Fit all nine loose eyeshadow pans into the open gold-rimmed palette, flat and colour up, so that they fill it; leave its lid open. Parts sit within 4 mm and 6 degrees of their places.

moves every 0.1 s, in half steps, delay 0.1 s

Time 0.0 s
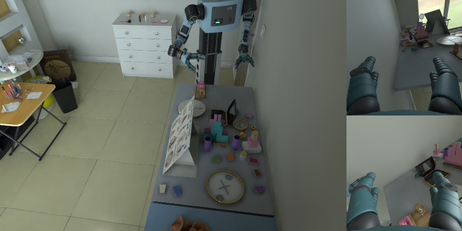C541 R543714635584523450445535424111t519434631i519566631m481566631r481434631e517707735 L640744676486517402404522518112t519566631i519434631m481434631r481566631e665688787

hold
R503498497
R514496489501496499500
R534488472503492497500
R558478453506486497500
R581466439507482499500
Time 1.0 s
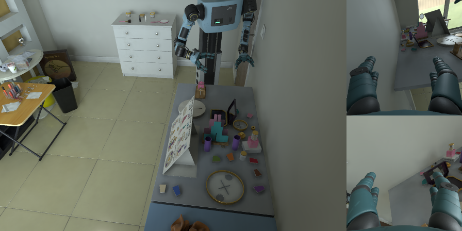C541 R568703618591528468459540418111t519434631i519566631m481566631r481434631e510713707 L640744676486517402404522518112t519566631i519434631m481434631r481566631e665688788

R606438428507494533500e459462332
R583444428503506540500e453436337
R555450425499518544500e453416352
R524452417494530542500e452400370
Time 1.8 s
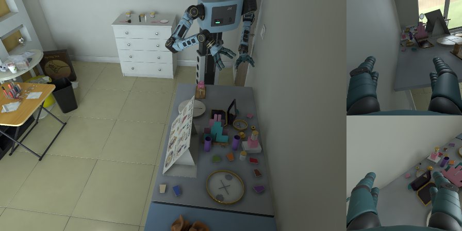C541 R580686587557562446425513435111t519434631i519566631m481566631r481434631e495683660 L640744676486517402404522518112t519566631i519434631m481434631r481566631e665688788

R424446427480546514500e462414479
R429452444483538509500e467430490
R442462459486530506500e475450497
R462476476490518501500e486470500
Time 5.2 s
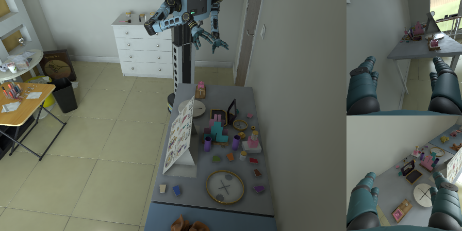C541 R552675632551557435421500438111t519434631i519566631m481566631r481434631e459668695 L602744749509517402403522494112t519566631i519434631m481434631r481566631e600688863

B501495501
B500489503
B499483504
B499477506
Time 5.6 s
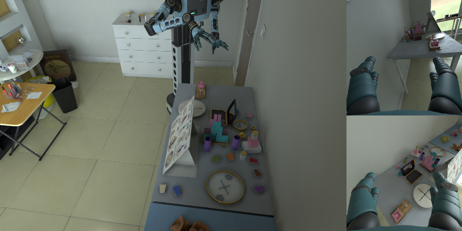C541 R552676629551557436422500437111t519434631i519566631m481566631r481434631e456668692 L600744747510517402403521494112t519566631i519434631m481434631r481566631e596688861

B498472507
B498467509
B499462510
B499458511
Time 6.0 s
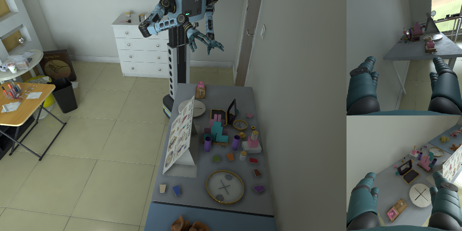C541 R541676623553557438424500435111t519434631i519566631m481566631r481434631e446668684 L586744742513517402403522491112t519566631i519434631m481434631r481566631e581688857

B498454512
B498450513
B499446514
B499443515
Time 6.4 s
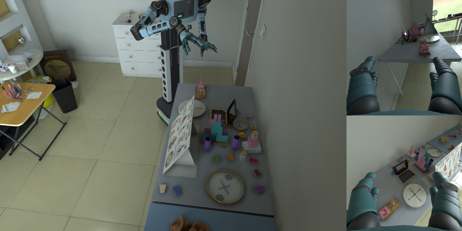C541 R528676613556557440427500432111t519434631i519566631m481566631r481434631e431668671 L568744734517517403403522487112t519566631i519434631m481434631r481566631e559688849

B498440516
B498438517
B498436517
B498434517
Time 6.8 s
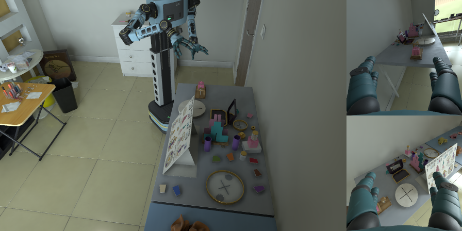C541 R515676602558557442430500429111t519434631i519566631m481566631r481434631e413668653 L549744724521517404404522483112t519566631i519434631m481434631r481566631e533688837

B498433517
B499433518
B499433518
B498433518
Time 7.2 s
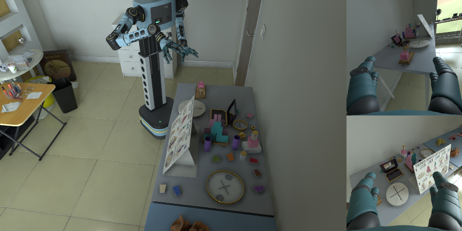C541 R499676587562557446434500425111t519434631i519566631m481566631r481434631e395668633 L527744711526517405405522477112t519566631i519434631m481434631r481566631e504688824

B498433517
B498435517
B498437517
B498439516
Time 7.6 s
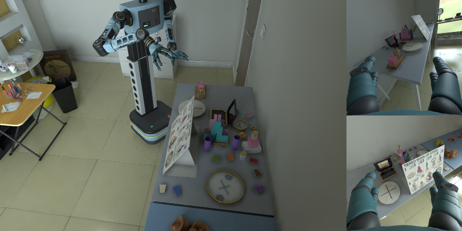C541 R483676571565557449438500421111t519434631i519566631m481566631r481434631e378668613 L503744696532517407407522472112t519566631i519434631m481434631r481566631e477688809

B498441515
B498444515
B499447514
B499451513
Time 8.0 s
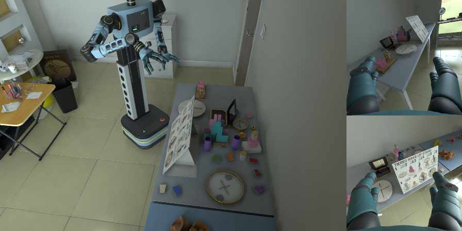C541 R472676559567557452441500419111t519434631i519566631m481566631r481434631e364668595 L488744685536517408408522468112t519566631i519434631m481434631r481566631e454688795

B499455512
B498459511
B498464509
B499469508
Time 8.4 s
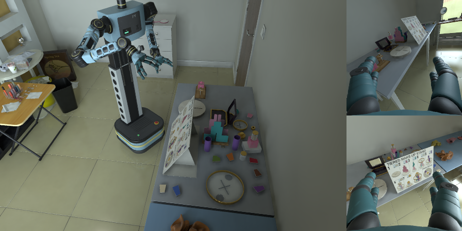C541 R464676549568557454444500417111t519434631i519566631m481566631r481434631e355668581 L475744676539517409409522465112t519566631i519434631m481434631r481566631e438688784

B500474507
B499479506
B499484504
B500490502
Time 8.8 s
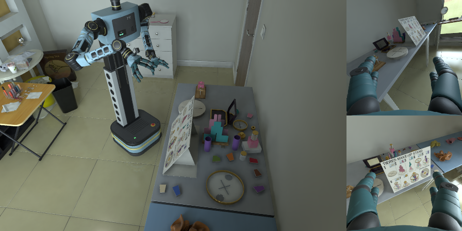C541 R460676543569557456446500416111t519434631i519566631m481566631r481434631e350668574 L469744670540517410409522464112t519566631i519434631m481434631r481566631e430688778

hold
B502498502
B507495505
B513490508
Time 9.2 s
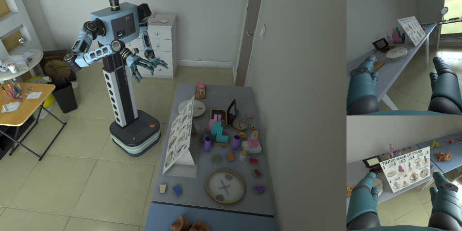C541 R461675543569557456446500416111t519434631i519566631m481566631r481434631e350668571 L468744670541517410410522463112t519566631i519434631m481434631r481566631e429688776

B520485512
B526481515
B531477519
B536474522
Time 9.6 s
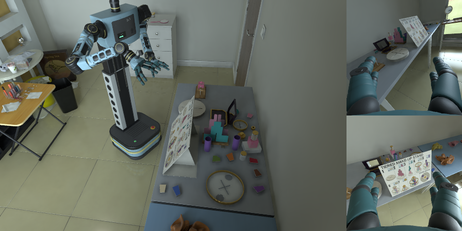C541 R469676533571557459450500413111t519434631i519566631m481566631r481434631e358668557 L472744660545517412411522459112t519566631i519434631m481434631r481566631e427688765

B541471525
B546469527
B550466529
B553463531
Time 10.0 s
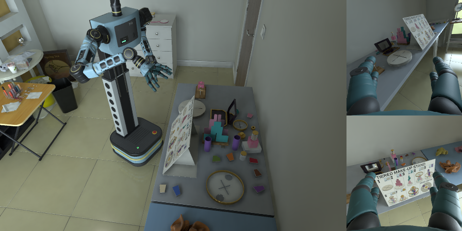C541 R487675517574557465457500410111t519434631i519566631m481566631r481434631e375668531 L479744643552517416415522452112t519566631i519434631m481434631r481566631e427688744

B555462533
B556461534
B558460534
B559459535
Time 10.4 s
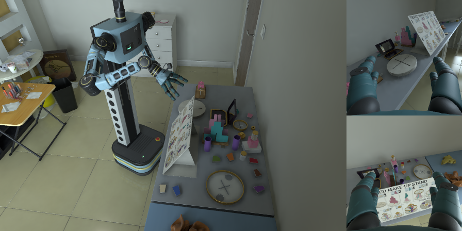C541 R512676497577557473467500406111t519434631i519566631m481566631r481434631e398668501 L491744623560517422420522444112t519566631i519434631m481434631r481566631e428688718

B559459535
B558460535
B556461533
B554463532
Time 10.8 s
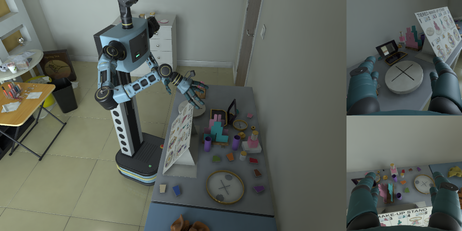C541 R539676481580557481477500403111t519434631i519566631m481566631r481434631e425668473 L505744603568517429427522435112t519566631i519434631m481434631r481566631e432688692

B551465530
B548467529
B544469526
B539472523
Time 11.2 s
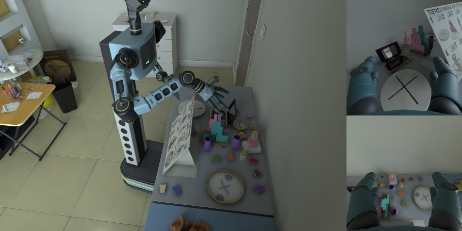C541 R563676470581557488485500401111t519434631i519566631m481566631r481434631e450668452 L518744589574517435433522429112t519566631i519434631m481434631r481566631e438688671

B534476520
B529480518
B523483514
B517487511
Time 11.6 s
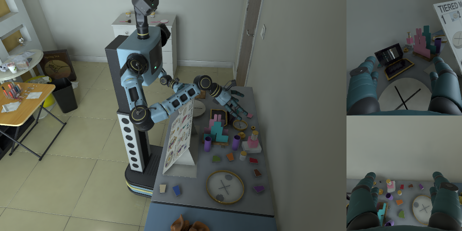C541 R578676464582557493491500400111t519434631i519566631m481566631r481434631e466668440 L527744580577517439437522426112t519566631i519434631m481434631r481566631e442688658

B511492507
hold
hold
hold
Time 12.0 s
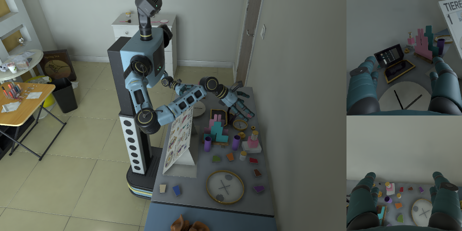C541 R581676463582557494492500400111t519434631i519566631m481566631r481434631e470668437 L529744579578517440438522425112t519566631i519434631m481434631r481566631e443688655

hold
hold
hold
hold
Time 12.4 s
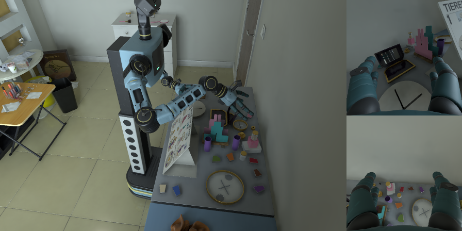C541 R581676463582557494492500400111t519434631i519566631m481566631r481434631e470668437 L529744579578517440438522425112t519566631i519434631m481434631r481566631e443688655

hold
hold
L499498501501500499500
L506492500507504490500
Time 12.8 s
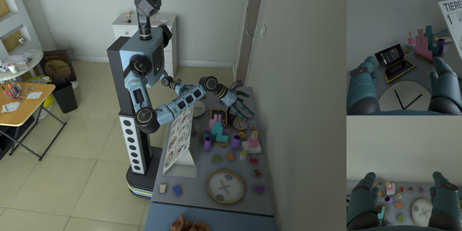C541 R581676463582557494492500400111t519434631i519566631m481566631r481434631e470668437 L529744579578517440438523425112t519566631i519434631m481434631r481566631e443688655

L518480493520512472500
L534460486537520443500
L547442479556528415500
L554424472575534385500
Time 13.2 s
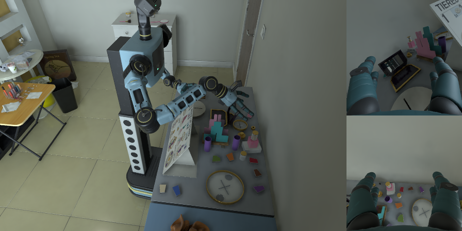C541 R581676463582557494492500400111t519434631i519566631m481566631r481434631e470668437 L534738576575507434442555440112t519566631i519434631m481434631r481566631e447690656

L555412465589538357500
L551406460600538332500
L545408458609536306500
L538420459613536285500
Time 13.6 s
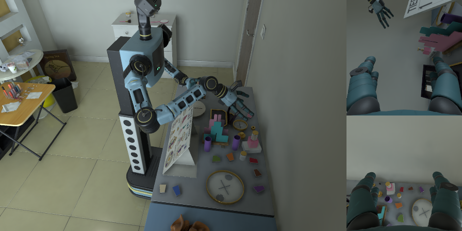C541 R581676463582557494492500400111t519434631i519566631m481566631r481434631e470668437 L544719567548487413538592507112t519566631i519434631m481434631r481566631e461696659

L537440469613536268500
L544460484611538258500e609504518
L562478503609540255500e606494515
L586488524609544261500e603484515
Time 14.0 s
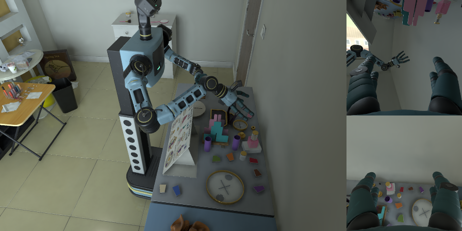C541 R581676463582557493492500400111t519434631i519566631m481566631r481434631e470668437 L553713565515510402589456510112t519566631i519434631m481434631r481566631e481697663

L610486548610546271500e599474517
L632476569610546288500e589466515
L642458585609544309500e578462515
L640440592606538334500e566460513
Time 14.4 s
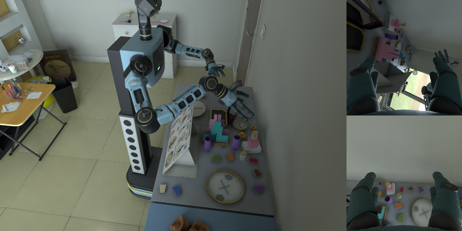C541 R581676463582557493492500400111t519434631i519566631m481566631r481434631e470668437 L574710575525546415492413451112t519566631i519434631m481434631r481566631e497692666

L627426593599530361500e554462511
L608420588588520390500e541466510
L582426573571514418500e530474507
L555442552551508443500e520482503
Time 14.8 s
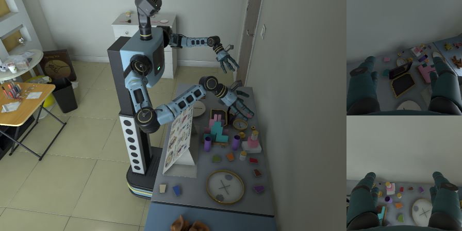C541 R581676463582557494492500400111t519434631i519566631m481566631r481434631e470668437 L597695593557558442436487425112t519566631i519434631m481434631r481566631e506685668

L530464530530504467500e511492500
L510486513e506498500
Le501500499
L497500500
